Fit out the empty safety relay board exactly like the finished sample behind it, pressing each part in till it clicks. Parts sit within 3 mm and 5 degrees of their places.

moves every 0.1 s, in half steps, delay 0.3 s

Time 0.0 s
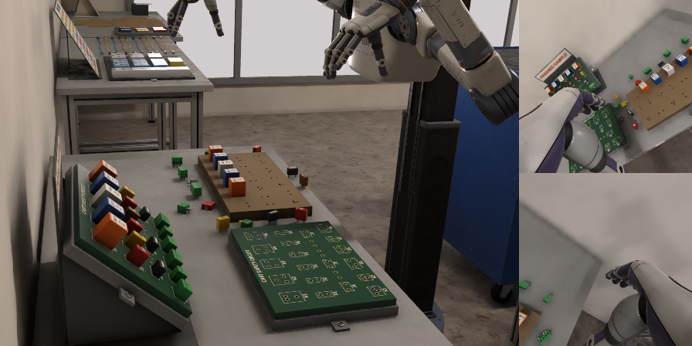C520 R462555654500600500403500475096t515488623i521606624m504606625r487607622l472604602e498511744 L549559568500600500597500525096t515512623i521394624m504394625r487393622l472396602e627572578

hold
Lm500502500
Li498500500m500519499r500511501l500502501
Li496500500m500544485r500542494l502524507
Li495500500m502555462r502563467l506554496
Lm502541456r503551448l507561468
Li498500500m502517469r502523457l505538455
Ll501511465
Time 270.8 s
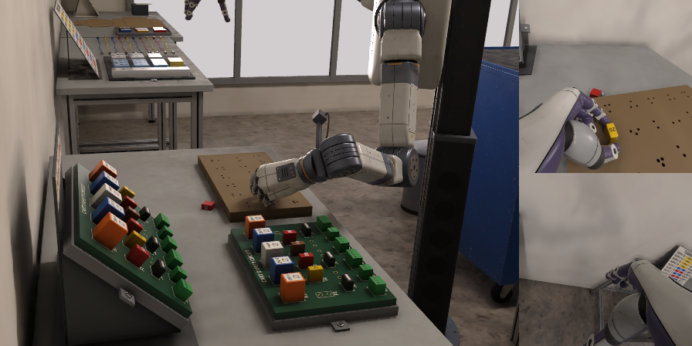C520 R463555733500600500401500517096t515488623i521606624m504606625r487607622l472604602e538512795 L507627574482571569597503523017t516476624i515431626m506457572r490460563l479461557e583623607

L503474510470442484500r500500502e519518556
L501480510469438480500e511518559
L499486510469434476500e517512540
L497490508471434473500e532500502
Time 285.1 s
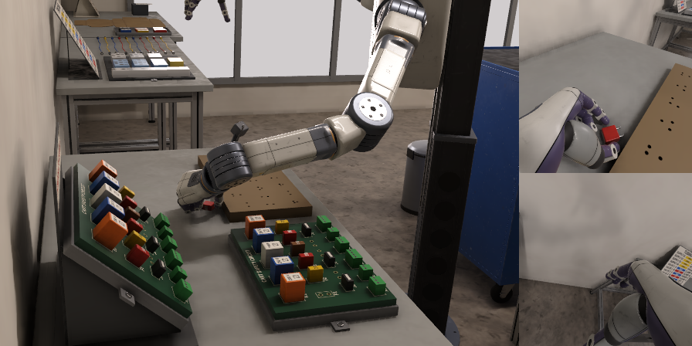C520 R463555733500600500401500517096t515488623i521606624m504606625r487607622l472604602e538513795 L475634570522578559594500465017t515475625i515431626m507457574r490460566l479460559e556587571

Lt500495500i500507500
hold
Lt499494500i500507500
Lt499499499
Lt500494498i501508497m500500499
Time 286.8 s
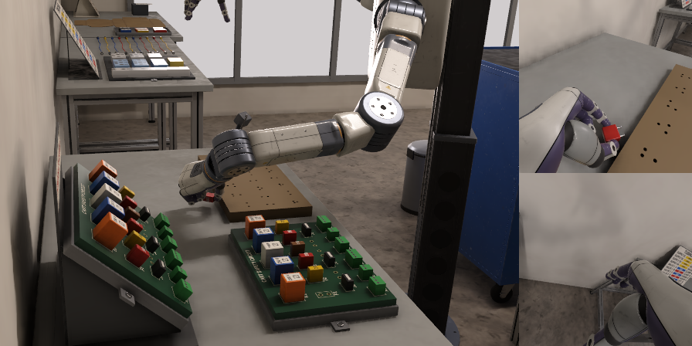C520 R462555733500600500401500517096t515488623i521606624m504606625r487607622l472604602e538513795 L476629570519582554595499468010t515472624i515437625m507456567r491459559l479460554e563585567

L549476520435474512500t501490498i501509498m500500499r500499498l500499499e601502500
L549482524433474510500t501488497i501511497m500500498l500499498e581498502
L547488524432476506500t501487496i502513496r500499498
L545494525432476504500t501486496i502514495
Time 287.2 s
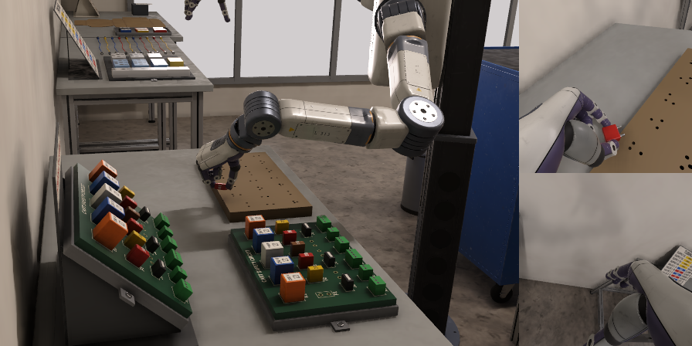C520 R463555733500600500401500517096t515488623i521606624m504606625r487607622l472604602e538512795 L483623571507596527598499481010t515472624i515437625m507455565r490458558l478459553e583586565

L543498523432474500500i502515495
L541500521431474496500
L539500519433474494500
L536500518437476492500
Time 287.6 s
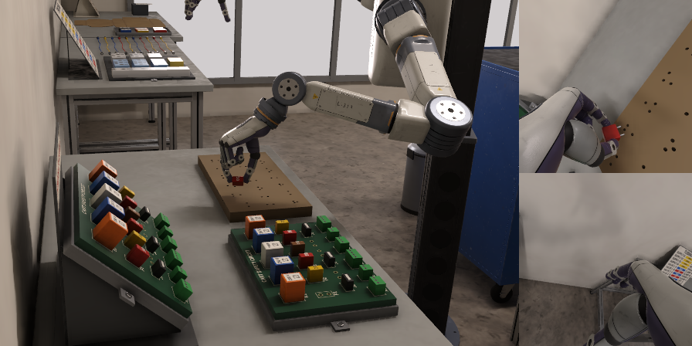C520 R463555733500600500401500517096t515488623i521606624m504606625r487607622l472604602e538513795 L492620574500599483600499498009t516471624i515437625m507455563r490457556l478458551e596586565

L534502516442478491500
L529502511450480490500
L523512507463484490500
L515520504477490493500
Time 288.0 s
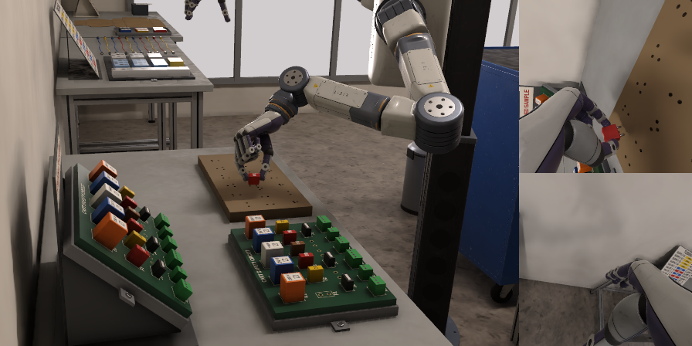C520 R463555733500600500401500517096t515488623i521606624m504606625r487607622l472604602e538512795 L501619577509582443599500516009t516471624i515437625m507455563r490457556l478458551e590583563

L506526501489496495500
L502524500t501490497i502510497
L500516500t501494499i501506499
Lm500500501r500500501l501500501
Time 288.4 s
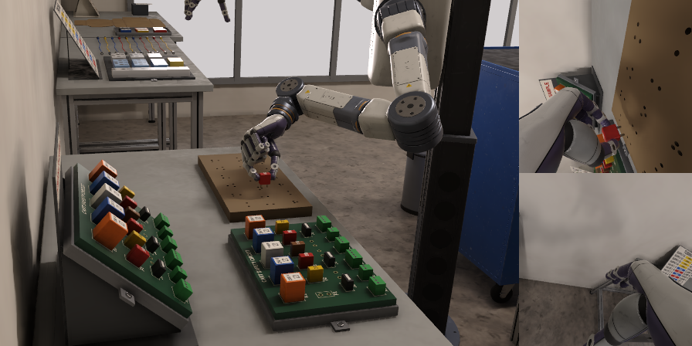C520 R463555733500600500401500517096t515488623i521606624m504606625r487607622l472604602e538512795 L506621578520564426597501526009t516471624i515437625m507455563r490457556l478458551e580584564

hold
Li501507498m500500502l501501501
hold
L500502500
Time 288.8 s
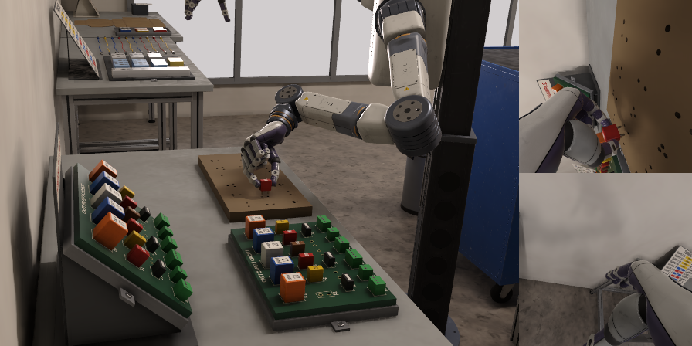C520 R463555733500600500401500517096t515488623i521606624m504606625r487607622l472604602e538512795 L506624578520563425596500526010t516471624i515437626m507455563r490457556l478458551e580586565

L500504498
L500508498500502498500
L500508498
L502510500
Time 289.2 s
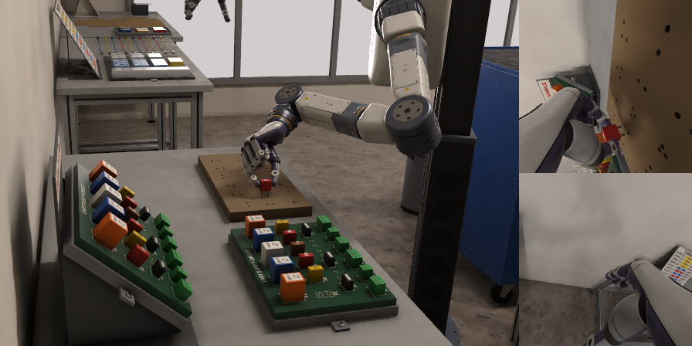C520 R463555733500600500401500517096t515488623i521606624m504606625r487607622l472604602e538512795 L506624578520563425596500526010t516472625i515437626m507456565r490458557l479459552e580586565

L500510500
L500508500
L500504500
hold
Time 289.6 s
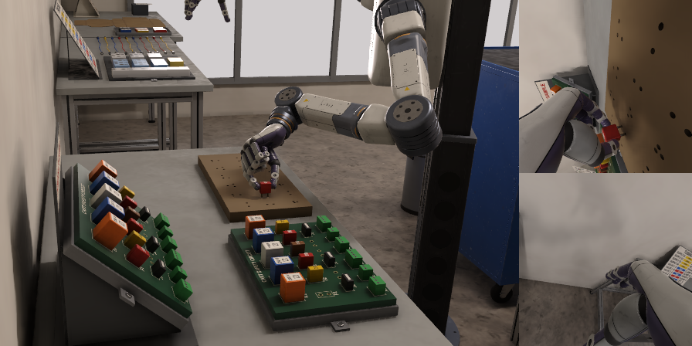C520 R463555733500600500401500517096t515488623i521606624m504606625r487607622l472604602e538512795 L506625578520562425597499525010t516472625i515437626m507456565r490458557l479459552e581586565

hold
hold
L500504500
L500506500
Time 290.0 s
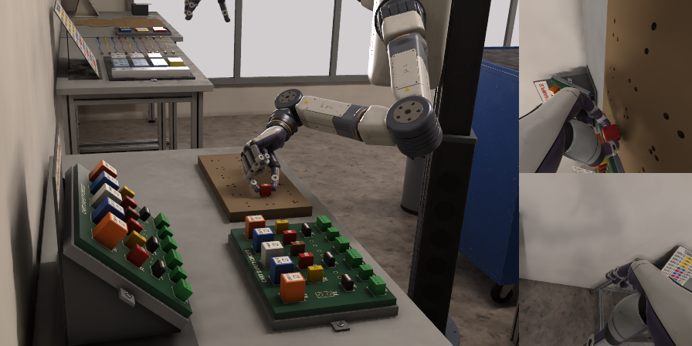C520 R463555733500600500401500517096t515488623i521606624m504606625r487607622l472604602e538512795 L506626578520562425597499525010t516472625i515437626m507456565r490458557l479459552e581586565

L500506500
hold
hold
hold
Lt500496499i500503499
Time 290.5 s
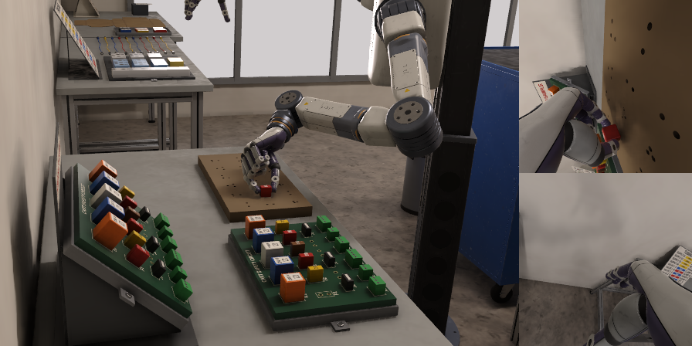C520 R463555733500600500401500517096t515488623i521606624m504606625r487607622l472604602e538512795 L506627578520562425597499525010t516472625i515437626m507456565r490458557l479459552e581587565

Lt499500500i500501500
Lt500502500i500498500
Lt500504500i500496500
Lt500505500i500495500
Lt500503500m500500501r500501501l500500501
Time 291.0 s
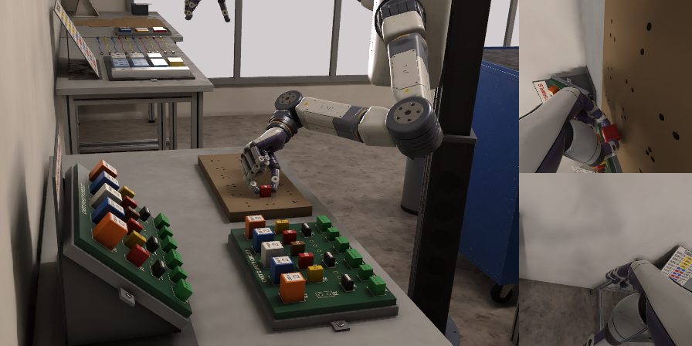C520 R463555733500600500401500517096t515488623i521606624m504606625r487607622l472604602e538512795 L506627578520562425597499525012t516472625i515436626m507455565r490458557l479459552e581587565

Lt500501500m500501505r500500502l500501502
Lm499501507r500503504l501503503
Lr500501506l500501505
hold
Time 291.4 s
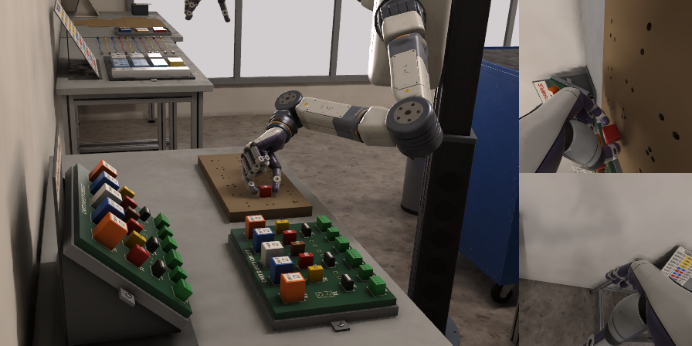C520 R463555733500600500401500517096t515488623i521606624m504606625r487607622l472604602e538512795 L506627578520562425597499525018t516477625i515431626m507456566r490458558l479459553e581587565

L500496500m500500502r500499503
L500488500m500500502r500500502l500500502
L500480500
L500472500
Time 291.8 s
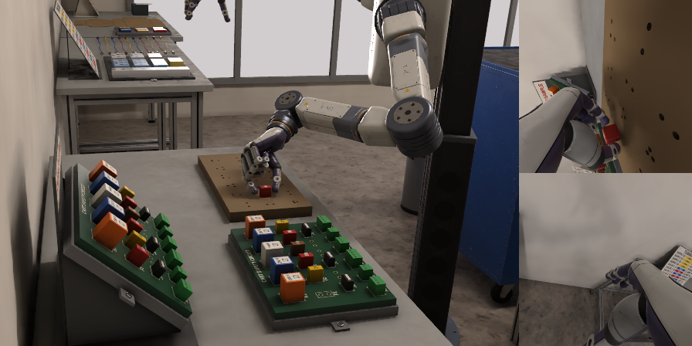C520 R463555733500600500401500517096t515488623i521606624m504606625r487607622l472604602e538512795 L506627578520562425597499525018t516477625i515430626m506457572r490459564l478461558e581587565

L500474500r500500501
L500482500l501500500
hold
hold
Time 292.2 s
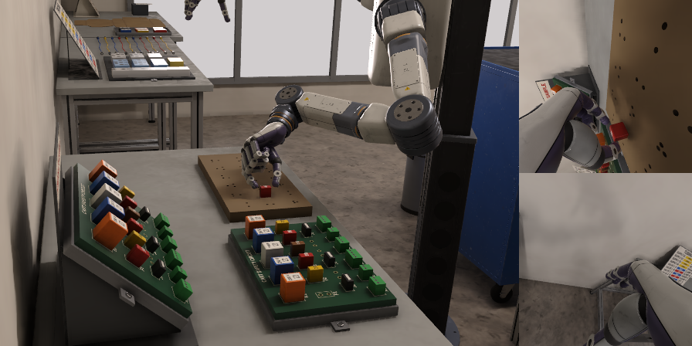C520 R463555733500600500401500517096t515488623i521606624m504606625r487607622l472604602e538512795 L506623578520562425597499525018t516476625i515430626m506457574r490460565l478461559e581586564

hold
L500486500504504502500t500497499i500504499
L500474500508510501500t500492498i501509498m500500499r500500499l500500499
L502474500514524502500t500498499i500503499m500500501r500501500l500500501e550464480
L506484497521538504500t500495499i500505499m500500499r500500499l500500499e591470489
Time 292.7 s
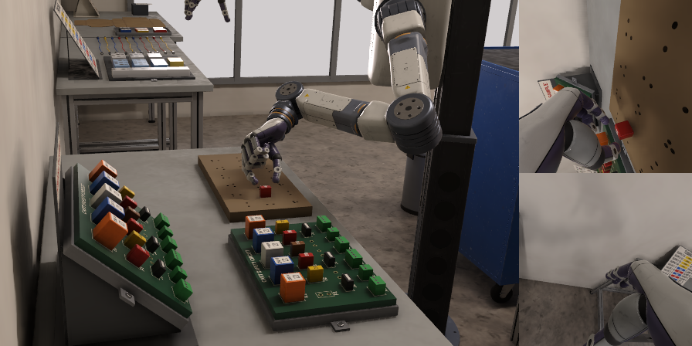C520 R463555733500600500401500517096t515488623i521606624m504606625r487607622l472604602e538512795 L506622578520562425597499525018t516476625i515430626m506457574r490459566l479461559e580585564

L509490495529550503500t500491499i501509498m500500497r500500497l500500497e627478503
L509490493534558500500t500489498i501511497l501500497e644494523
L509492491536564498500t499504501i499496501m500500502r500500502l500500501e636510540
L507492489536564496500t499507502m500500502r500500502l500500502e606512540
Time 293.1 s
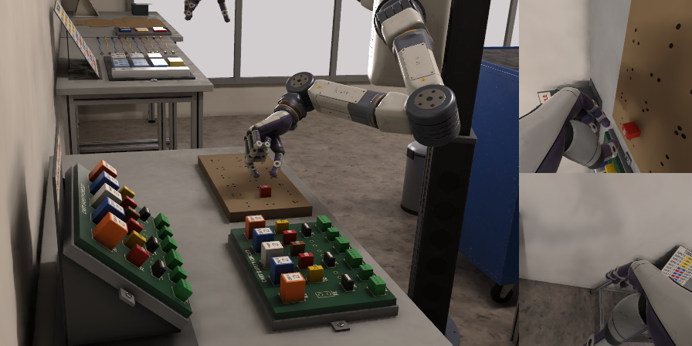C520 R462556733500600500401500517096t515488623i521606624m504606625r487607622l472604602e538512795 L506618578506571430600499507009t516471623i516437624m506457573r490460565l479461559e589579561

L503494490535562492500m500500502r500500502e563504525
L501494490535562488500m500499501r500500501l500500501e526500511
L499498490532562484500e490510503
L499500490532564480500m500500501e462528499
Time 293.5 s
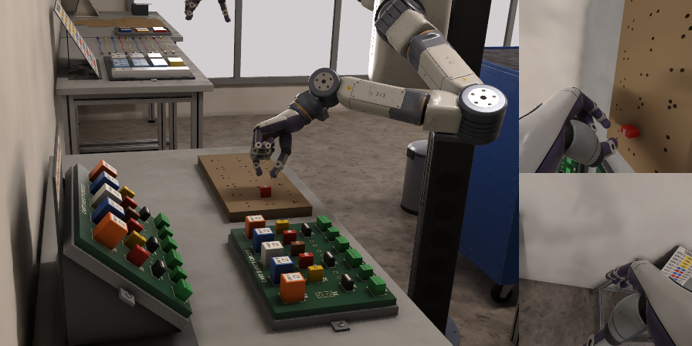C520 R463555733500600500401500517096t515488623i521606624m504606625r487607622l472604602e538513795 L507617577484585450594498466008t515470624i515437625m506457573r490460565l479461559e613579567

L497500494529564476500e436518486
L496502497527564475500
L496502497521560473500
L496506497517552474500
